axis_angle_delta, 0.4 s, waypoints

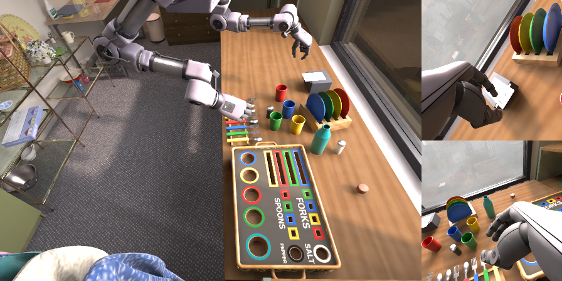R 177 -157 273, 9 72 -69, 96 -25 -14, 26, tips 15 26 125, 22 67 125, 5 67 125, -13 68 122, -33 68 109. L 376 351 213, -5 16 -99, -99 9 7, 13, tips 15 -27 125, 22 -65 126, 5 -43 74, -11 -40 66, -27 -38 59. Base. Camera 304 -801 851, -26 59 -77, 95 29 -9

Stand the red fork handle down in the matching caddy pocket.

right position: 0.0 0.1 0.0; gripper: 2.6; thumb: 0.0 0.0 0.0; index: 0.0 0.0 0.0; middle: 0.0 0.0 0.0; ring: 0.0 0.0 0.0; little: 0.0 0.0 0.0
left position: 0.0 0.1 0.1; gripper: 1.2; thumb: 0.0 0.0 0.0; index: 0.0 0.0 0.0; middle: 0.0 0.0 0.0; ring: 0.0 0.0 0.0; little: 0.0 0.0 -0.1
base: -3.4 -3.9 -11.1
